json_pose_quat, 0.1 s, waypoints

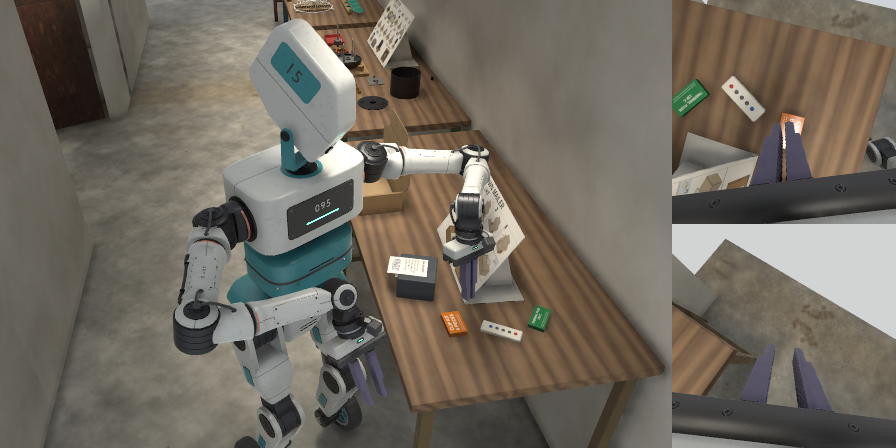R 482 -127 946, 42 4 -91, -7 -99 -7, 26. L 414 270 963, 17 -3 -98, -15 -99 0, 6. Base. Camera 1074 -722 2039, -62 51 -60, 64 77 -1
{"right": {"position": [0.482, -0.127, 0.946], "rotation": [0.029, -0.975, 0.043, -0.215], "gripper": 0.026}, "left": {"position": [0.414, 0.270, 0.963], "rotation": [0.007, 0.993, -0.074, 0.087], "gripper": 0.006}, "base": [0.000, 0.000, 0.000]}

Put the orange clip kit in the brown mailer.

{"right": {"position": [0.482, -0.127, 0.945], "rotation": [0.028, -0.975, 0.041, -0.215]}, "left": {"position": [0.392, 0.275, 0.943], "rotation": [0.015, 0.982, -0.168, 0.086], "gripper": 0.046}}
